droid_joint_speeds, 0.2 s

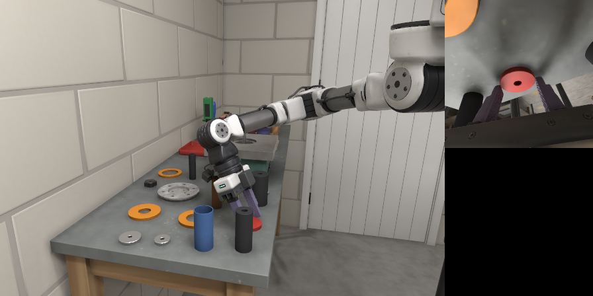R joints 42 78 -103 117 99 -94 69, 536 118 21, -45 -7 -89, 13 -99 1, 58. Torso joints 666. Base. Camera 205 700 377, 56 -78 -26, -81 -58 0

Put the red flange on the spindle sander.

[0.00, 0.00, 0.00, 0.00, 0.00, 0.00, 0.00, 0.57, 0.000, 0.000, 0.000, 0.00]
